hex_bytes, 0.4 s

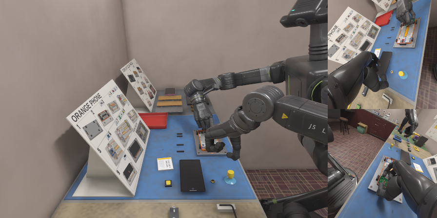R 195 448 833, 30 94 -14, -4 -13 -99, 12, tips 17 28 107, 17 65 108, 6 45 63, -10 43 56, -22 42 51. L 153 363 521, 0 100 0, 67 0 -74, 14, tips 17 -26 106, 17 -67 107, 6 -44 74, -10 -40 66, -22 -39 60. Base. Camera 470, -2 37 93, 100 5 0

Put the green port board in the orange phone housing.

8007F0816800800800FFF800800800800800800800800800800800800800800800800800800800800800D86800800800800800800800800800800800800800800800800800800
